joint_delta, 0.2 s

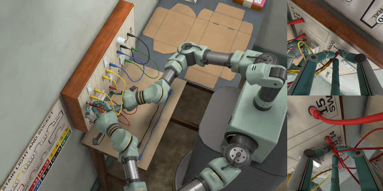R joints 68 9 -81 100 28 -77 -33, 626 130 203, 83 43 -35, -55 64 -54, 22, tips 0 -21 148, 15 8 147, -16 9 146. L joints 92 64 -87 116 53 -35 -56, 624 221 347, 84 -47 -28, 55 72 42, 13, tips 0 20 148, 11 -3 143, -11 -5 144. Torso joints 365. Base. Camera 155 766 1660, 20 -45 -87, -91 -41 0

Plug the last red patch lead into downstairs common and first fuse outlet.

R494496501501491487509499t500502499i500500500m500500500 L483499517513463480540496t500498499i498498499m503499499 B500500500
